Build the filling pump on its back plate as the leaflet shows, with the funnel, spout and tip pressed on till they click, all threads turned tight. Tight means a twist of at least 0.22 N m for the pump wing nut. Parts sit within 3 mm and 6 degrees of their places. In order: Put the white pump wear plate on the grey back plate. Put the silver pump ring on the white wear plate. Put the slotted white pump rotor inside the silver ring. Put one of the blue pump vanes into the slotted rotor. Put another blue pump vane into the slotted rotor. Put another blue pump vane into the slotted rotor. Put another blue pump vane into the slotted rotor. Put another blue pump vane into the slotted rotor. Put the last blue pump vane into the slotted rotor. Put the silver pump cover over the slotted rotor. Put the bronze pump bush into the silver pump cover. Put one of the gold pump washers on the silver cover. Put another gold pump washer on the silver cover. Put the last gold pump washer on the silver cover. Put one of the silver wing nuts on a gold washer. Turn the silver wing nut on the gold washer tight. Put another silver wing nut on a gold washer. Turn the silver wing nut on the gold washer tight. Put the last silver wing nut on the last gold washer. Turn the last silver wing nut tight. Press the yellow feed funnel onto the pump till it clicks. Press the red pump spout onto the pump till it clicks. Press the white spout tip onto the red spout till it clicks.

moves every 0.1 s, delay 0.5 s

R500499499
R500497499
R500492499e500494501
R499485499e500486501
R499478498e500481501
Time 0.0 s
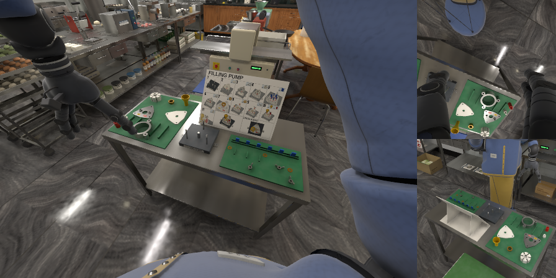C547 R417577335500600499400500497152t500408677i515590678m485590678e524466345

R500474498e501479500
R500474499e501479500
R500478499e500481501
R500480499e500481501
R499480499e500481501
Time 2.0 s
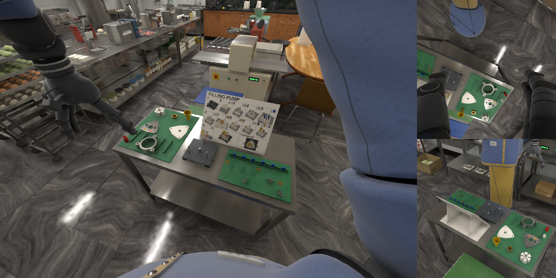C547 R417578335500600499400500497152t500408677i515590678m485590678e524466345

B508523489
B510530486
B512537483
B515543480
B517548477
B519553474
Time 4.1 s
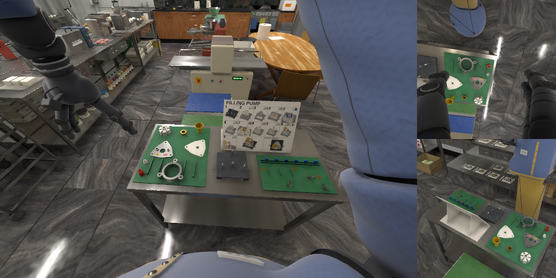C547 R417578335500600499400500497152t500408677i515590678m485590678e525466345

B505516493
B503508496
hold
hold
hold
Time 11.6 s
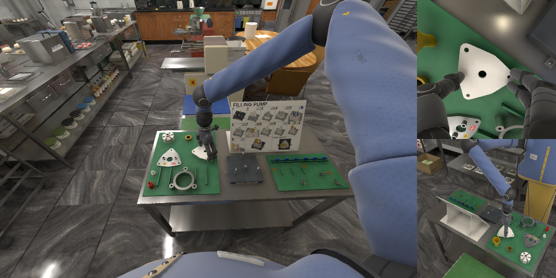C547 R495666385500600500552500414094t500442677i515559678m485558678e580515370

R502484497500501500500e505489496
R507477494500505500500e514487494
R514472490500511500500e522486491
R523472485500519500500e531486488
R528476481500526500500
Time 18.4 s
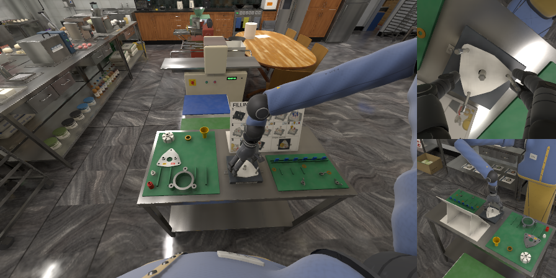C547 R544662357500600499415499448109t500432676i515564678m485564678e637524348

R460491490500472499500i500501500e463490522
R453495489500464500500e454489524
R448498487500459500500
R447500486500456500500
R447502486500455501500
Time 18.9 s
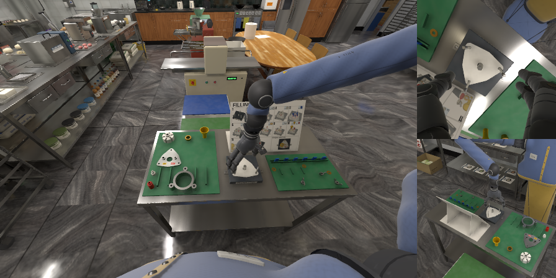C547 R540649356500600499418499442135t500420677i515578678m485578678e636515346

R448504486500456501500e448502520
R448506486500456501500e443500517
R447508486500456501500e444503515
R448509486500458501500e446506512
R453510488500462501500e450507509
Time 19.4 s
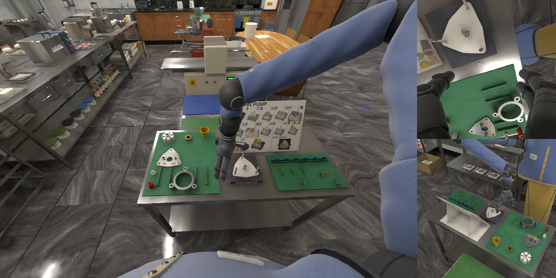C547 R516647350501600499474499404136t500420677i515579678m485578678e609510360

R459511489500468501500
R468511491500476501500
R475512493501483501500
R483510495501490500500
R490508496500496500500
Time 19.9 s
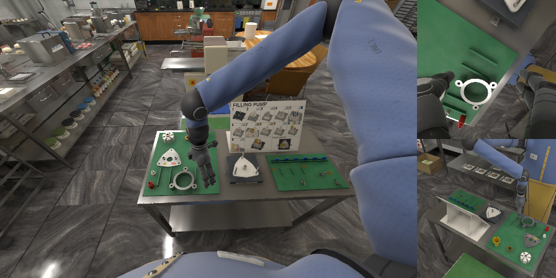C547 R488651343501600499554499416136t500420677i515579678m485578678e576510370

R495506498
R498502499500500501500
hold
R500499499
hold
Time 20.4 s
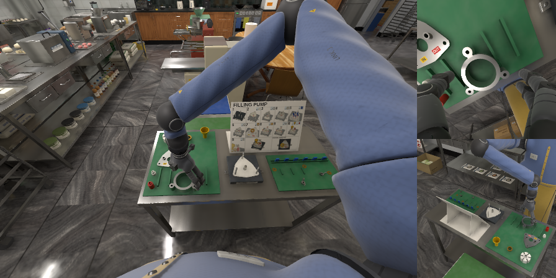C547 R472658339500600500584500446136t500420677i515579678m485578678e556515373

hold
hold
R499506499
R499514499500499499500
R499517499
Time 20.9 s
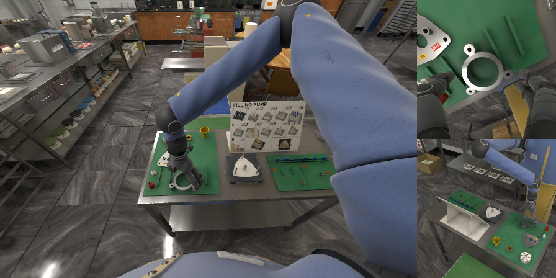C547 R470660339500600500584500447136t500420677i515579678m485578678e556517373

R499517499e497513503
R499513499e498510502
R499509499e501507502
hold
R499500498
R499499498501500500500t500505500i500495500m500496500
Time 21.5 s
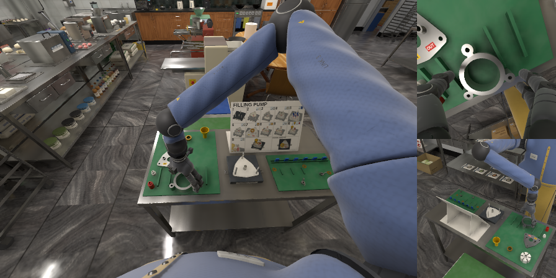C547 R470665339500600499585499447136t500420677i515579678m485578678e554521374

Rt500513500i500487500m500488500
Ri500487500m500488500
Rt500508500i500487500m500488500
Rt500500501i500497501m500498501
Rt500513503i500489502m500490502
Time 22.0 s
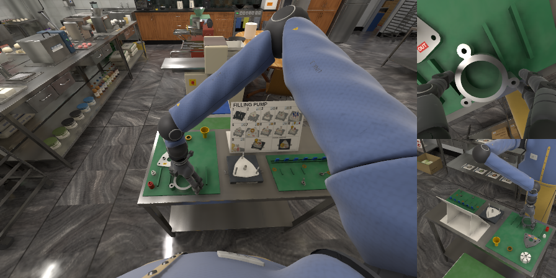C547 R470669339500600499585499447136t500420677i515579678m485578678e553524375

Rt500526502i500480502m500481502
Rt500530501i500477501m500478501
R499499499t500532499i500473499m500474499
R499496499t500533498i500473499
R499492499
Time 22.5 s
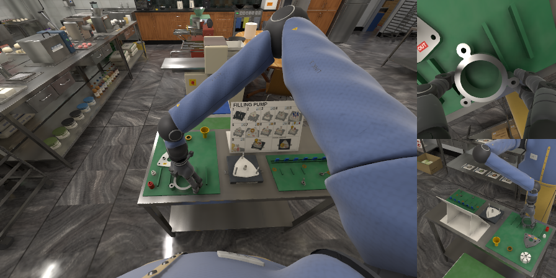C547 R471669339500600500585500447117t500428676i515568678m485568678e553523375

R499487499
R499484499
R499485499
R499485499
hold
R499493499
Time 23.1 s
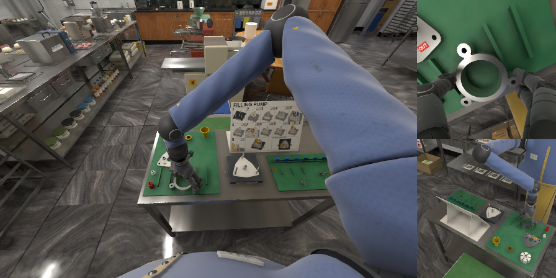C547 R470669339500600500585500447113t500430677i515566678m485565679e553523374

R499496499
hold
hold
hold
R501490499
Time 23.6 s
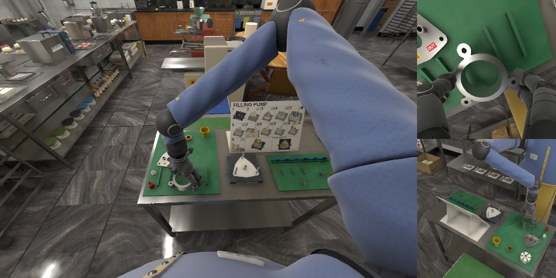C547 R470663339500600500585500447113t500430677i515566678m485565679e554519374

R504484500
R511478502
R519476503
R528475506500499501500e538481492
R536475508e548480490
R542476509500499500500e552483488
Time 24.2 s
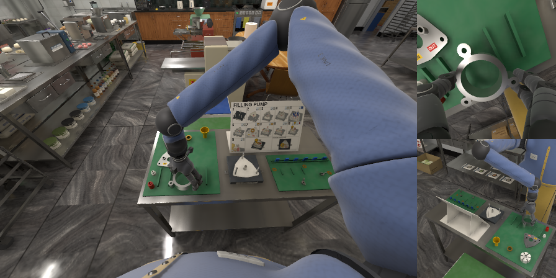C547 R471662339500600500585500447113t500430677i515566678m485565679e555518373

R546478509e554484485
R546481510500499500500e556488483
R546483511e557490481
R547485510500499500500e556491478
R548486510e556494476
